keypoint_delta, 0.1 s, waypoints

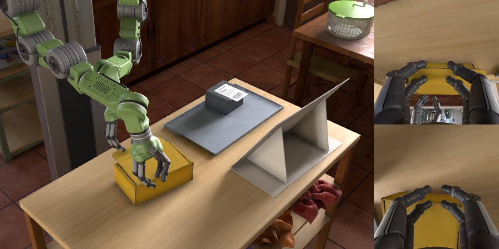R -73 970 1057, 24 97 -11, -80 13 -59, 20, tips 18 -18 146, 18 18 146, -18 16 146, -18 -18 147. L -176 990 1247, 29 87 -40, 82 -1 57, 40, tips 19 28 146, 18 -28 146, -18 -27 147, -18 29 146. Base. Camera 1068, 1 59 81, 100 -3 0

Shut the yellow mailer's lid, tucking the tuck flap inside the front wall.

R501504500505499503499501497t500500500i500499500m500500501r500500500 L494526507509484475517483481i500499501m500499500r500500501 B500500500
